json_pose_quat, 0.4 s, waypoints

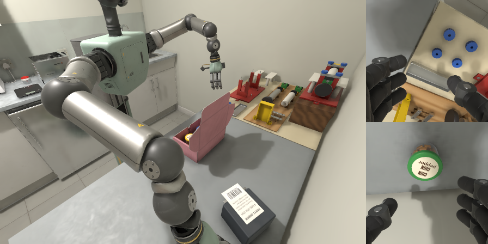R 671 -641 115, 35 -16 -92, 41 91 0, 73, tips 0 -46 145, 23 45 147, 0 45 147, -23 45 147. L 539 256 175, 22 -8 -97, 3 100 -8, 49, tips 0 34 145, 23 -33 146, 0 -33 147, -23 -33 146. Base. Camera 664 -738 613, -29 75 -59, 94 33 -4
{"right": {"position": [0.671, -0.641, 0.115], "rotation": [0.194, 0.206, 0.958, -0.041], "gripper": 0.073, "thumb": [0.000, -0.046, 0.145], "index": [0.023, 0.045, 0.147], "middle": [0.000, 0.045, 0.147], "ring": [-0.023, 0.045, 0.147]}, "left": {"position": [0.539, 0.256, 0.175], "rotation": [0.109, 0.013, 0.993, -0.040], "gripper": 0.049, "thumb": [0.000, 0.034, 0.145], "index": [0.023, -0.033, 0.146], "middle": [0.000, -0.033, 0.147], "ring": [-0.023, -0.033, 0.146]}, "base": [0.000, 0.000, 0.000]}

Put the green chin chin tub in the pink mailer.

{"right": {"position": [0.670, -0.641, 0.069], "rotation": [0.197, 0.211, 0.957, -0.042], "gripper": 0.071, "thumb": [0.000, -0.045, 0.145], "index": [0.023, 0.044, 0.147], "middle": [0.000, 0.044, 0.147], "ring": [-0.023, 0.044, 0.147]}, "left": {"position": [0.540, 0.256, 0.174], "rotation": [0.109, 0.012, 0.993, -0.041], "gripper": 0.050, "index": [0.023, -0.032, 0.146]}}
